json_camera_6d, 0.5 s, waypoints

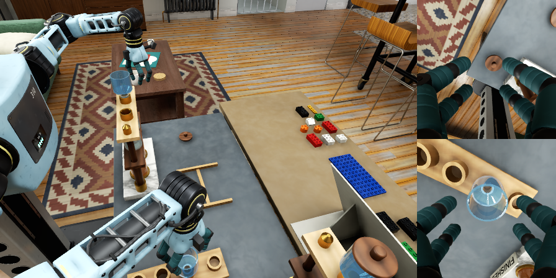R -53 265 595, -3 75 66, 71 -45 54, 64, tips 19 -40 131, 19 40 131, -19 41 131, -19 -40 131. L -274 -246 1021, -2 75 67, 70 49 -52, 33, tips 18 25 131, 19 -25 131, -19 -25 131, -19 24 131. Base. Camera 731, 2 -75 -67
{"right": {"position": [-0.053, 0.265, 0.595], "rotation": [-0.704, -0.481, 0.522, 0.709, -0.451, 0.542], "gripper": 0.064, "thumb": [0.019, -0.040, 0.131], "index": [0.019, 0.040, 0.131], "middle": [-0.019, 0.041, 0.131], "ring": [-0.019, -0.040, 0.131]}, "left": {"position": [-0.274, -0.246, 1.021], "rotation": [0.715, -0.453, 0.532, 0.699, 0.489, -0.522], "gripper": 0.033, "thumb": [0.018, 0.025, 0.131], "index": [0.019, -0.025, 0.131], "middle": [-0.019, -0.025, 0.131], "ring": [-0.019, 0.024, 0.131]}, "base": [0.000, 0.000, 0.000]}

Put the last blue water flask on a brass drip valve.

{"right": {"position": [-0.054, 0.284, 0.614], "rotation": [-0.704, -0.483, 0.521, 0.710, -0.456, 0.537], "gripper": 0.064, "thumb": [0.019, -0.040, 0.131], "index": [0.019, 0.041, 0.131], "middle": [-0.019, 0.041, 0.131], "ring": [-0.019, -0.041, 0.131]}, "left": {"position": [-0.274, -0.246, 1.021], "rotation": [0.715, -0.453, 0.533, 0.699, 0.488, -0.523], "gripper": 0.033, "thumb": [0.018, 0.025, 0.131], "index": [0.019, -0.025, 0.131], "middle": [-0.019, -0.024, 0.131], "ring": [-0.019, 0.024, 0.131]}, "base": [0.000, 0.000, 0.000]}
